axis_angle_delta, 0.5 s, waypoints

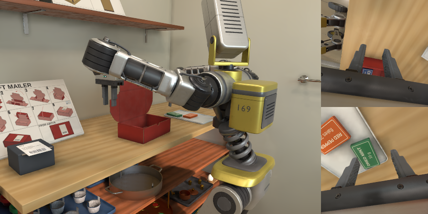R 558 -389 952, 15 -4 -99, 30 96 1, 64. L 419 253 1070, 0 0 -100, 99 10 0, 34. Base. Camera -361 889 1274, 62 -76 -21, -77 -63 3

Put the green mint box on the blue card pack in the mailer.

right position: 2.3 -4.1 -3.0; rotation: -0.12 -0.15 0.98 7.1
left position: -0.1 0.0 0.0
base: 0.0 0.0 0.0
